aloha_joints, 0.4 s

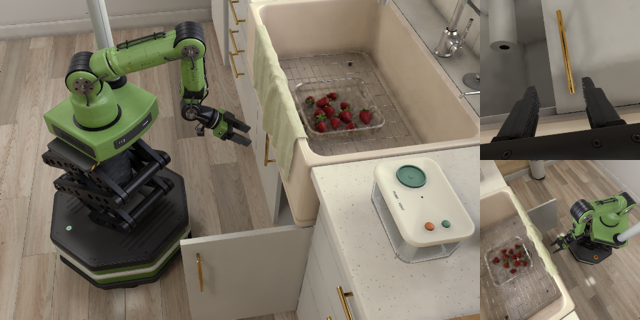R joints -39 66 8 125 19 -65 14, 387 305 610, 65 49 -58, -61 80 0, 56. Torso joints 21. Camera 1032 -670 1779, -38 55 -74, 82 57 1
[-0.681, 1.154, 0.131, 2.181, 0.331, -1.136, 0.249, 0.59, 0.021]

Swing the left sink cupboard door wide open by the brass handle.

[-0.746, 1.300, 0.115, 1.856, 0.342, -0.956, 0.285, 0.59, 0.021]
